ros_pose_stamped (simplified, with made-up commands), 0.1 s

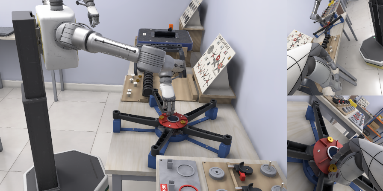R 523 -398 872, 0 0 -100, -28 -96 1, 17, tips 16 33 134, 25 67 135, 6 65 135, -11 45 61. L 365 580 1092, 0 0 -100, -17 99 0, 4, tips 17 -36 122, 19 -66 124, 7 -47 80, -11 -43 71. Base. Camera -117 -1516 1620, 36 81 -46, 92 -38 4
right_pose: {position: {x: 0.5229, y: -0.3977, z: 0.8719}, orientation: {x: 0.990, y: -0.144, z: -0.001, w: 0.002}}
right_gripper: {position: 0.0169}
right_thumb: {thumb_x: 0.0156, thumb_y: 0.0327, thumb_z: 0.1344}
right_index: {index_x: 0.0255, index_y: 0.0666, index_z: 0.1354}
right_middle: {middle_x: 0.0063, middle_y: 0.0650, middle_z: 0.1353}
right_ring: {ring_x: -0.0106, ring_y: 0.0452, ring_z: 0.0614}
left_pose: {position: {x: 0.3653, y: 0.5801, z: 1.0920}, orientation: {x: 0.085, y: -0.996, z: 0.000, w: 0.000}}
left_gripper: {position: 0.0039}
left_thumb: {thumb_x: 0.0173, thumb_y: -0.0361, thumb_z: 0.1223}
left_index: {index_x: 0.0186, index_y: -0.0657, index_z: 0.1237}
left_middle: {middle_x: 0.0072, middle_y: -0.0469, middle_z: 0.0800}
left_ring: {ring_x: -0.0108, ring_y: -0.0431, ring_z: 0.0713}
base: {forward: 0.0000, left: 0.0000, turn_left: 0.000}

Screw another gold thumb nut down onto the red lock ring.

right_pose: {position: {x: 0.5242, y: -0.3988, z: 0.8714}, orientation: {x: 0.924, y: -0.383, z: -0.002, w: 0.003}}
right_gripper: {position: 0.0018}
right_thumb: {thumb_x: 0.0168, thumb_y: 0.0486, thumb_z: 0.1303}
right_index: {index_x: 0.0249, index_y: 0.0590, index_z: 0.1336}
right_middle: {middle_x: 0.0062, middle_y: 0.0595, middle_z: 0.1331}
right_ring: {ring_x: -0.0116, ring_y: 0.0462, ring_z: 0.0604}
left_pose: {position: {x: 0.3655, y: 0.5798, z: 1.0920}, orientation: {x: 0.085, y: -0.996, z: 0.001, w: 0.000}}
left_gripper: {position: 0.0036}
left_thumb: {thumb_x: 0.0171, thumb_y: -0.0360, thumb_z: 0.1223}
left_index: {index_x: 0.0183, index_y: -0.0653, index_z: 0.1236}
left_middle: {middle_x: 0.0071, middle_y: -0.0470, middle_z: 0.0803}
left_ring: {ring_x: -0.0108, ring_y: -0.0433, ring_z: 0.0710}
base: {forward: 0.0001, left: 0.0000, turn_left: 0.000}
